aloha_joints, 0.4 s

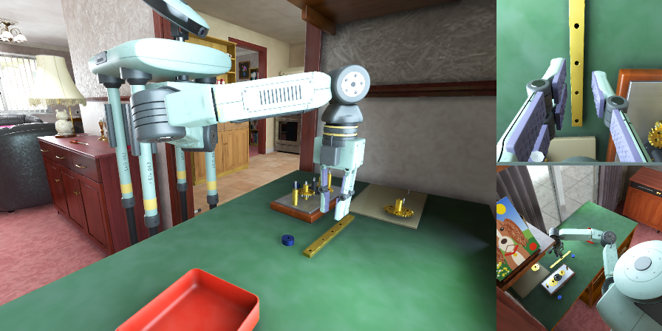R joints 52 103 -80 98 -76 98 -42, 731 -14 867, 0 0 -100, -100 0 0, 25. Torso joints 552. Base. Camera 931 -485 1083, -67 70 -25, 72 69 -1
[0.913, 1.792, -1.397, 1.713, -1.324, 1.707, -0.736, 0.21, 0.552, 0.000, 0.000, 0.000]

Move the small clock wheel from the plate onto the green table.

[0.929, 1.867, -1.292, 1.845, -1.204, 1.747, -0.582, 0.21, 0.552, 0.000, 0.000, 0.000]
